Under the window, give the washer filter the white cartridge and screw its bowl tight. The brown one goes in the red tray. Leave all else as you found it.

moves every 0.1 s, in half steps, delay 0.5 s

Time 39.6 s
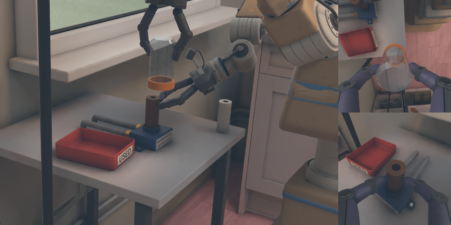C521 R497618582416554491489500599031t500474644i500522644e570549637 L497571532500600500584500446046t500531645i500469646e511494478

hold
Rt500505500i500495500
hold
Ri500495500
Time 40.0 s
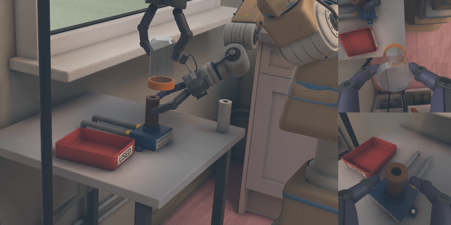C521 R495620582416553490488500599052t500466646i500534647e570550636 L497571532500600500584500446046t500531645i500469646e511494478

Rt500504500i500495500
Rt500504500i500494500
Rt500504500i500495500
Rt500504500i500494500
Rt500504500i500500499
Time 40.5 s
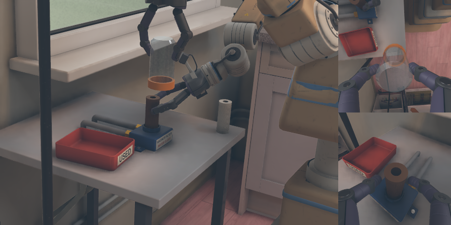C521 R495620582416553490488500599043t500470646i500530647e570550636 L497571532500600500584500446046t500531645i500469646e511494478

Rt500504500
Rt500507498i500485496
Rt500524490i500460482
Rt500537478i500445462
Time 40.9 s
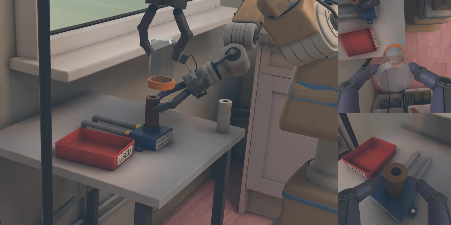C521 R495620582416553490488500599033t500475646i500525647e570550636 L497571532500600500584500446046t500531645i500469646e511494478

Rt500541474i500443456
R504488499t500541474i500443456
R503478500
R501468499
R503460500
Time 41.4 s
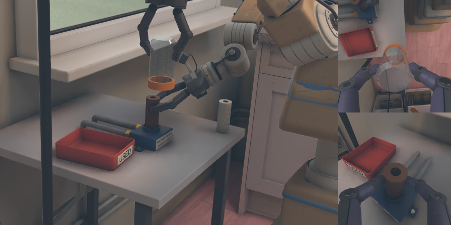C521 R495620582416553490488500599028t500478645i500523646e570550636 L497571532500600500584500446046t500531645i500469646e511494478

R506454500
R504454499
R504454499499494501500
R503458500500488500500
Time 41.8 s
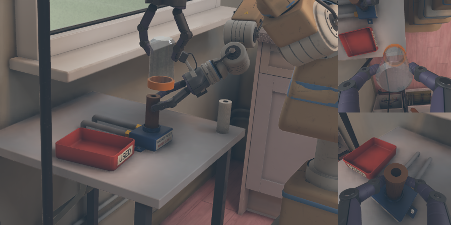C521 R495617582416554490488500599027t500479645i500523646e570549637 L497571532500600500584500446046t500531645i500469646e511494478

R493462495500484500500
R484474485500480500500
R469492468500476500500
R456510453500474500500
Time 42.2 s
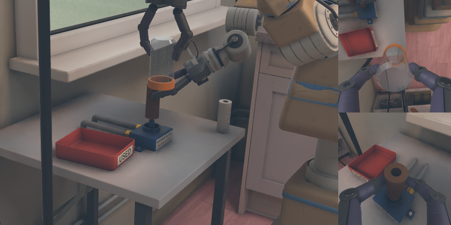C521 R495609581416553489487500599027t500479645i500523646e571544638 L497571532500600500584500446046t500531645i500469646e511494478

R447522446500472500500
R444528443500470500500
R445528444499470501500
R452524449499474501500
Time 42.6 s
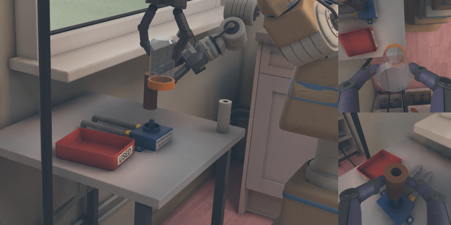C521 R491604578418553477473500596027t500479645i500523646e572540639 L497571532500600500584500446046t500531645i500469646e511494478

R466516461499480501500
R478510472501486501500
R491504487
R500500497500498500500
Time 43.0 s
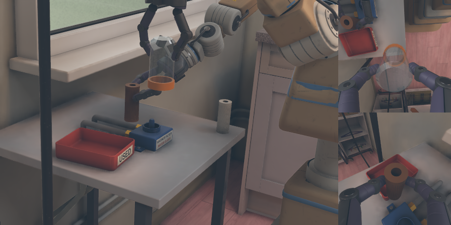C521 R479609565425554461454500589027t500479645i500523646e567547630 L497571532500600500584500446046t500531645i500469646e511494478

hold
hold
R504508499
R504522499
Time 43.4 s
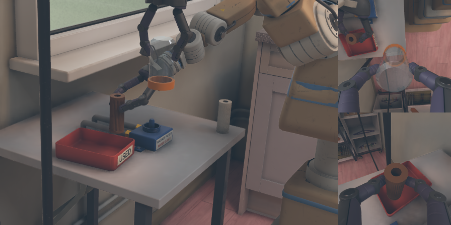C521 R473612559429553453445499583027t500479645i500523646e564551622 L497571532500600500584500446046t500531645i500469646e511494478

R503540500
R501552501
R503548500
R504538499
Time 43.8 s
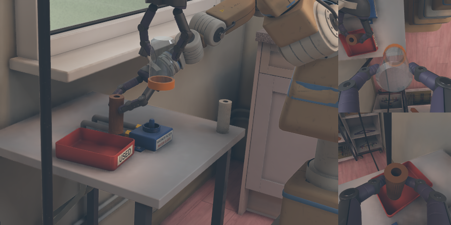C521 R473614559430553453444500583027t500479645i500523646e564552622 L497571532500600500584500446046t500531645i500469646e511494478

R504526502
R504516502
R504508502
hold
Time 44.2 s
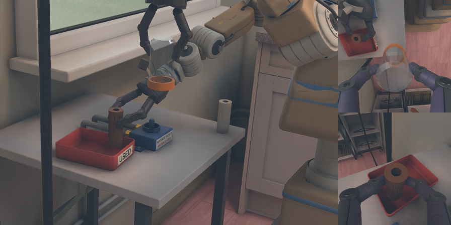C521 R473623559430554453444500583027t500479645i500523646e565559619 L497571532500600500584500446046t500531645i500469646e511494478

hold
R503502500t500522490i500465484
R503502500500502500500t500501500i500499500
R503500500t500498500i500502500
